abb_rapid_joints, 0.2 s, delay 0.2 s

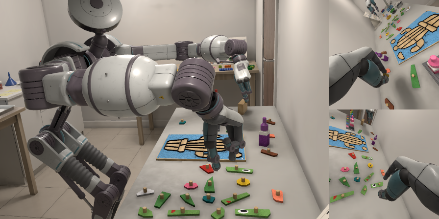R joints 135 73 -100 62 126 -76 -66, 743 -675 193, 0 0 -100, 62 78 1, 25, tips 21 26 154, 23 89 155, 9 54 93. L joints 118 38 -82 91 97 -58 -37, 827 43 155, 22 3 -98, -13 99 0, 1, tips 21 -42 153, 24 -72 155, 9 -56 78. Torso joints 343. Base. Camera 766 -1417 557, -21 93 -29, 98 20 -8
T_ROB_R: MoveAbsJ [134.5,72.8,-100.0,61.7,126.4,-75.9,-66.4], vmax, fine, tool0;
T_ROB_R: g_MoveTo 25.1;
T_ROB_R: Set_thumb [21.2,26.2,153.5];
T_ROB_R: Set_index [22.5,89.4,154.6];
T_ROB_R: Set_middle [8.6,54.0,92.8];
T_ROB_L: MoveAbsJ [118.3,38.1,-81.7,90.6,96.6,-57.9,-37.1], vmax, fine, tool0;
T_ROB_L: g_MoveTo 1.2;
T_ROB_L: Set_thumb [21.4,-42.3,152.9];
T_ROB_L: Set_index [24.2,-71.5,154.7];
T_ROB_L: Set_middle [8.5,-56.3,78.3];
Set_torso [343.2];
Set_base [0.0,0.0,0.0];

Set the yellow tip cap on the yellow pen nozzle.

T_ROB_R: MoveAbsJ [134.7,72.8,-100.0,61.7,126.2,-76.0,-66.3], vmax, fine, tool0;
T_ROB_R: Set_thumb [21.1,25.7,153.0];
T_ROB_R: Set_index [23.1,89.2,154.6];
T_ROB_R: Set_middle [8.6,54.1,93.0];
T_ROB_L: MoveAbsJ [117.5,51.2,-80.1,101.0,101.4,-59.9,-41.7], vmax, fine, tool0;
T_ROB_L: g_MoveTo 0.0;
T_ROB_L: Set_thumb [22.8,-54.2,149.5];
T_ROB_L: Set_index [25.7,-59.6,150.7];
T_ROB_L: Set_middle [8.5,-56.3,78.2];
Set_torso [341.5];
Set_base [-0.1,0.0,0.0];
